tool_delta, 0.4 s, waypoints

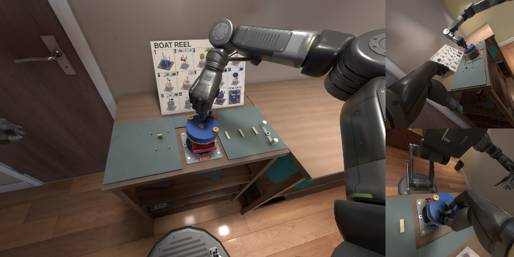R 56 320 342, 0 100 0, -48 0 -88, 6, tips 14 32 123, 17 61 125, 6 43 70, -10 40 63, -21 39 56. L -405 274 146, 40 86 31, -68 50 -53, 96, tips 15 12 123, 21 -106 124, 4 -106 125, -13 -107 122, -28 -104 102. Base. Head -13 40. Camera 461, 3 76 65, 100 -4 0

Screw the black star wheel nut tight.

R502496500500500603494t503519494i502482493m500500495r500500496l500501496 L500500500 B500500500 E499500
